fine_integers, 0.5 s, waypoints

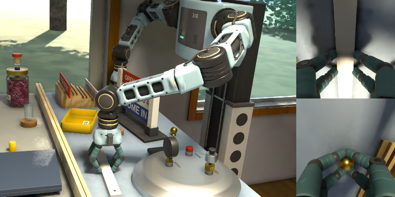R 269 -358 23, 1 -1 -100, 97 23 0, 0, tips 19 -5 130, 19 6 130, -19 7 130, -19 -4 130. L 518 271 15, 0 0 -100, -99 10 0, 24, tips 18 19 130, 19 -21 131, -19 -21 131, -19 20 130. Base. Camera 825 1220 556, -39 -87 -30, -92 39 8
26868,-35832,2325,19461,24545,-28,0,1851,-514,12974,1857,638,12994,-1857,686,13033,-1857,-432,12998,51800,27123,1453,21020,-23336,50,2414,1819,1928,13019,1857,-2106,13081,-1857,-2088,13077,-1857,1959,13033,0,0,0

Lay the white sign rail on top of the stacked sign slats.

26913,-35782,4574,19464,24550,-24,0,1826,1379,11789,1857,-2262,11094,-1857,-2175,11010,-1857,2268,11098,51828,27185,3594,21015,-23318,31,914,1822,-1015,11399,1857,2200,10227,-1857,2306,10229,-1857,-2170,10419,-2,-4,0
